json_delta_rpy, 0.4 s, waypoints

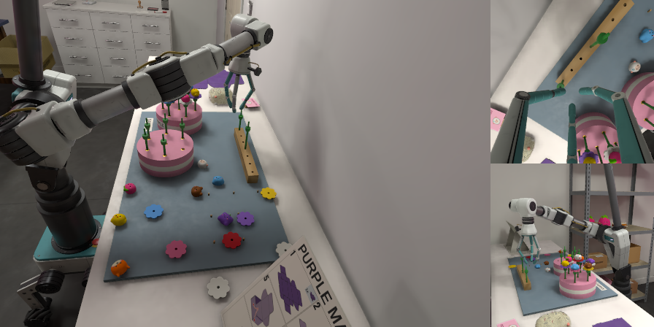R 690 115 162, -2 0 -100, -98 -17 2, 32, tips 0 -22 200, 20 11 200, -20 11 200. Base. Camera 505 -844 652, 20 76 -62, 98 -17 11

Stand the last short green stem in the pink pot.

{"arm": {"position": {"x": 28.6, "y": 15.2, "z": -1.6}, "rotation": {"roll": 0.1, "pitch": -1.1, "yaw": 0.0}, "thumb": {"thumb_x": 0.0, "thumb_y": 0.1, "thumb_z": 0.0}, "index": {"index_x": 0.0, "index_y": -0.1, "index_z": 0.1}, "middle": {"middle_x": 0.1, "middle_y": 0.0, "middle_z": 0.1}}, "base": {"forward": -0.1, "left": -0.1, "turn_left": 0.0}}
